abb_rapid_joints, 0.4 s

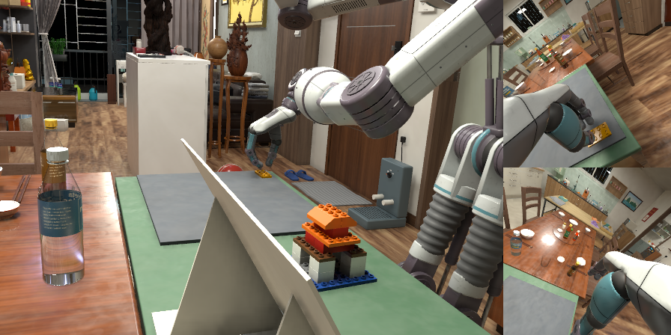R joints 74 47 -46 119 54 -101 53, 639 -187 513, 0 0 -100, 100 0 0, 119, tips 21 -14 152, 30 130 154, 6 130 155. L joints 52 -4 -90 89 9 -98 97, 470 -300 55, -1 0 -100, -99 -16 1, 12, tips 21 -42 153, 33 -74 154, 9 -74 154. Torso joints 566. Camera 779 1088 398, -19 -95 -25, -98 18 5
T_ROB_R: MoveAbsJ [74.3,46.6,-46.4,119.0,54.1,-101.1,53.2], vmax, fine, tool0;
T_ROB_R: g_MoveTo 119.0;
T_ROB_R: Set_thumb [21.3,-13.6,151.9];
T_ROB_R: Set_index [30.0,129.6,153.6];
T_ROB_R: Set_middle [5.7,130.3,154.5];
T_ROB_L: MoveAbsJ [52.1,-3.6,-89.6,88.6,8.7,-97.6,97.4], vmax, fine, tool0;
T_ROB_L: g_MoveTo 12.2;
T_ROB_L: Set_thumb [21.5,-41.6,153.5];
T_ROB_L: Set_index [33.4,-74.0,154.2];
T_ROB_L: Set_middle [8.9,-74.3,154.1];
Set_torso [565.9];

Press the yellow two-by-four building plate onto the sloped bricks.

T_ROB_R: MoveAbsJ [74.2,46.6,-46.5,119.0,54.1,-101.1,53.2], vmax, fine, tool0;
T_ROB_L: MoveAbsJ [51.6,-3.5,-90.7,87.1,8.5,-95.6,97.8], vmax, fine, tool0;
T_ROB_L: g_MoveTo 11.9;
T_ROB_L: Set_thumb [21.5,-42.3,152.6];
T_ROB_L: Set_index [33.4,-74.2,154.2];
